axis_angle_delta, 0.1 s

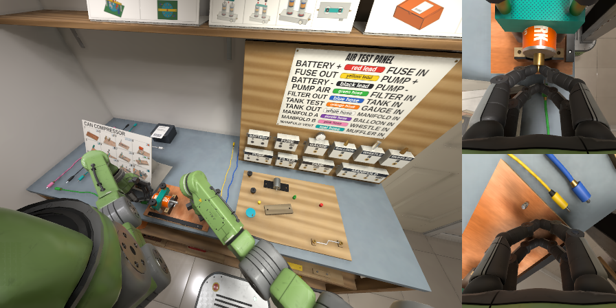R 361 207 32, 2 1 -100, -72 -69 -2, 0, tips 19 -3 145, 18 6 145, -18 4 145, -18 -5 145. L 366 487 51, -1 -47 -88, -100 2 0, 1, tips 19 7 145, 18 -11 146, -18 -3 147, -18 7 146. Base. Camera 105 19 748, 66 15 -74, 23 -97 0

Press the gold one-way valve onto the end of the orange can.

right position: -0.2 -0.5 -1.8; rotation: -0.77 0.63 0.04 1.1; thumb: 0.0 1.7 -0.9; index: 0.0 -2.4 -1.3; middle: 0.0 -2.5 -1.4; ring: 0.0 2.5 -1.4
left position: 0.1 0.1 -0.2; rotation: 0.25 0.75 -0.62 0.2; gripper: 0.0; thumb: 0.0 -1.5 -0.7; index: 0.0 2.3 -1.2; middle: 0.0 2.6 -1.6; ring: 0.0 -2.6 -1.5
